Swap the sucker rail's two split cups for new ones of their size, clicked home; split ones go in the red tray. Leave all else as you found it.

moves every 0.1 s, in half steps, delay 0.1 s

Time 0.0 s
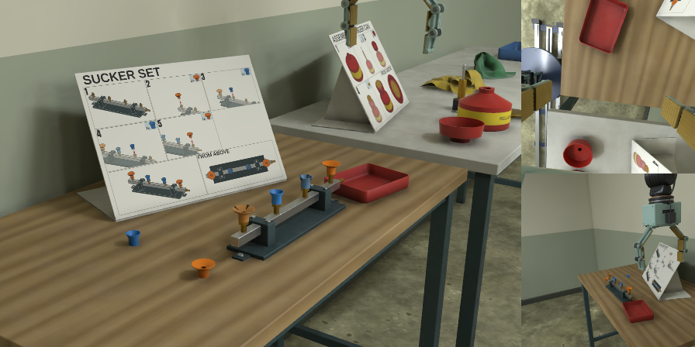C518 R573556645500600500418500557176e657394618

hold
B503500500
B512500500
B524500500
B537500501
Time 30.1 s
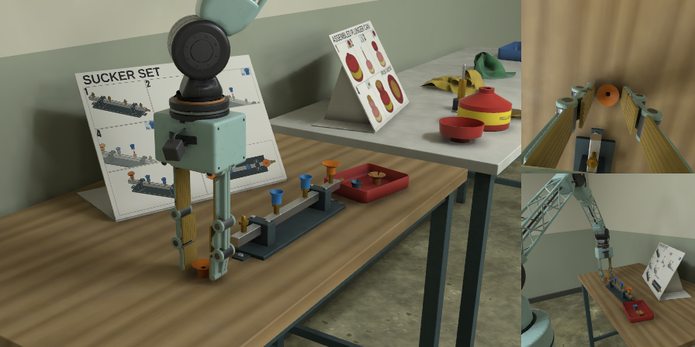C518 R477619504500600500418500557048e555447519

R500500500500500500460
R500500500500500500460
R500500500500500500461
hold
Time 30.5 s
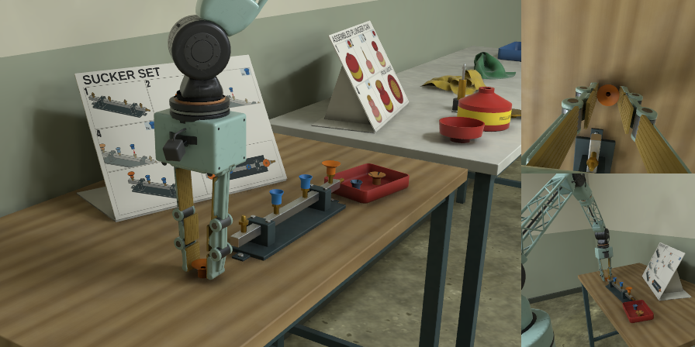C518 R477619504500600500418500557036e555447519

hold
hold
R502476502
R507450509
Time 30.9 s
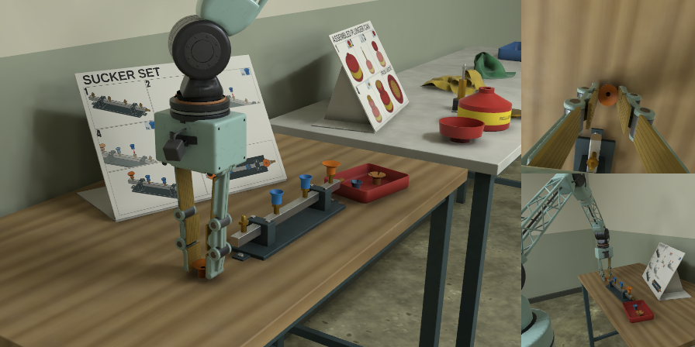C518 R477619504500600500418500557032e555447519

R522430526
R538430542
R549432554
R552434558
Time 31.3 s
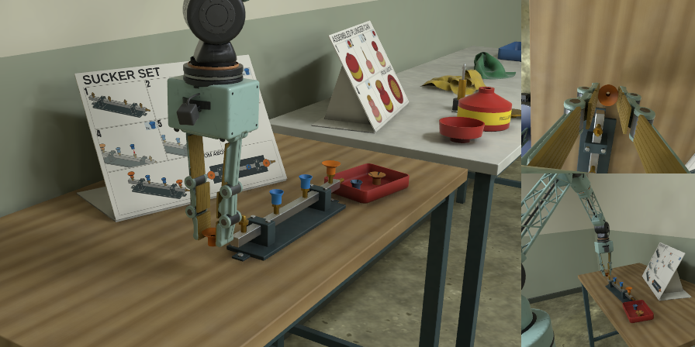C518 R482605510498600500418499557032e562437523

R552448558
R547462553
R531492535
R513520518
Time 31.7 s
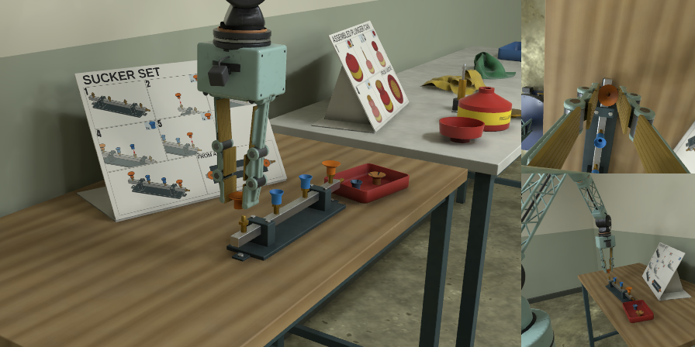C518 R492595522498600499418499557032e572425531

R503524505
hold
hold
R500502500
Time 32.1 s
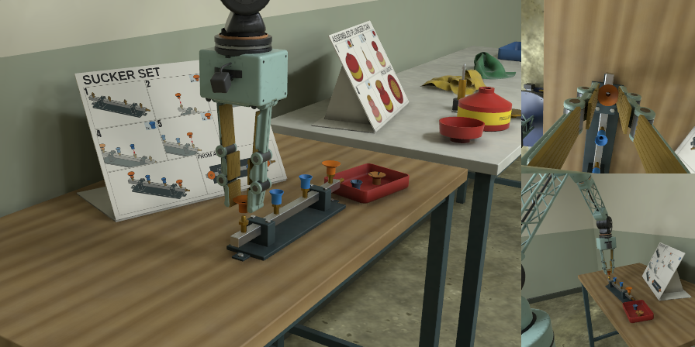C518 R493598523500600500418500557033e571426532

hold
hold
R500504500
R500508498
R498514498
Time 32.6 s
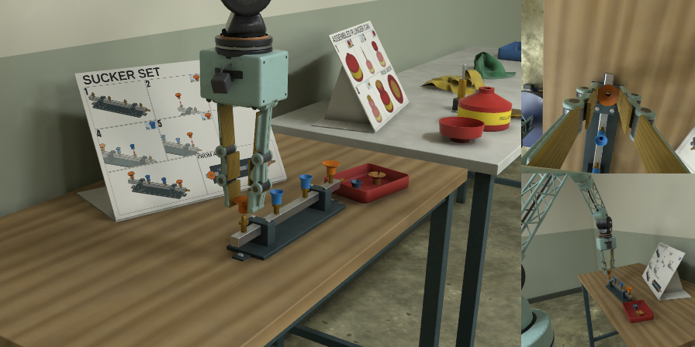C518 R493599523500600500418500557034e571426532

R500516500
R500516500
R500516500
R500514500
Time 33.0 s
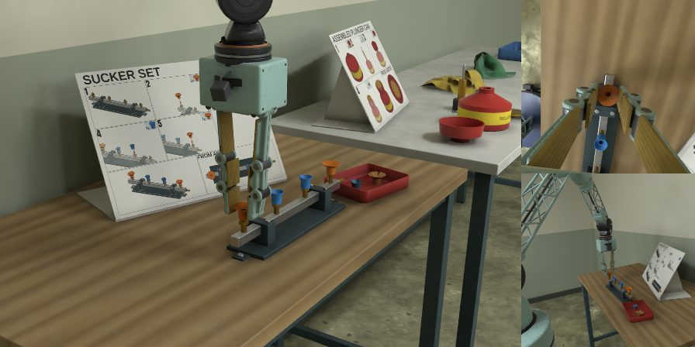C518 R493602523500600500418500557034e569428531

R500514500
hold
R500514500500500500500
hold
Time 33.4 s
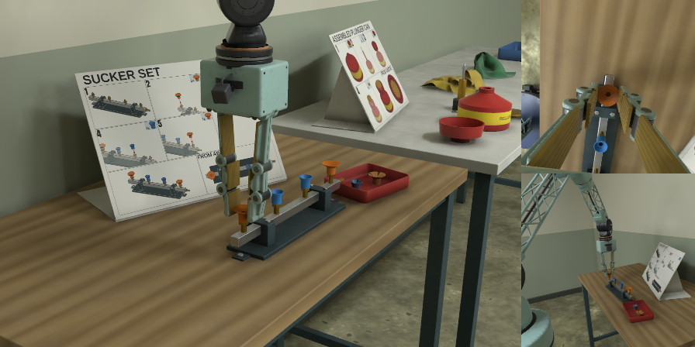C518 R493603523500600500418500557035e569428531

hold
R500506500
R500500500
R500498500
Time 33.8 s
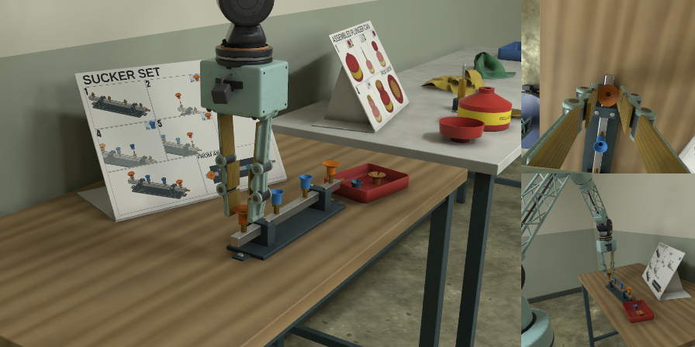C518 R493603523500600500418500557035e569428531

hold
hold
R500498500500500500513
hold
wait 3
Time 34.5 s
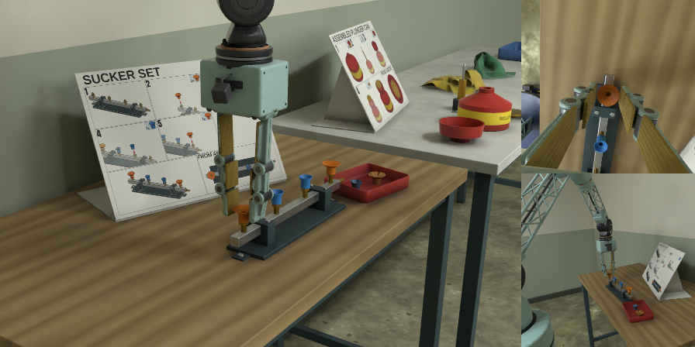C518 R493602523500600500418500557047e569428531

hold
R500488500500500500540
R500468500500500500540
R500442500500500500540
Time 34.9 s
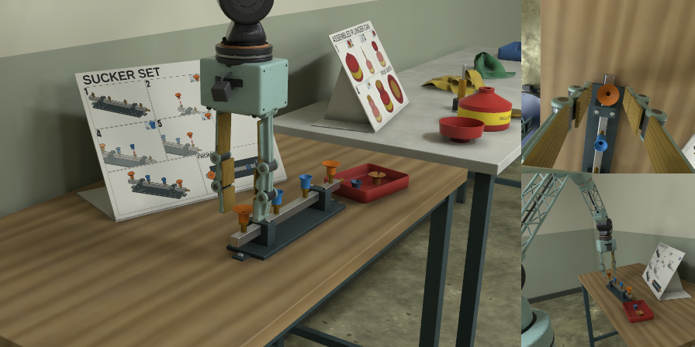C518 R493601523500600500418500557064e570428532

R500424500
R500416500
R502416500
R500428500
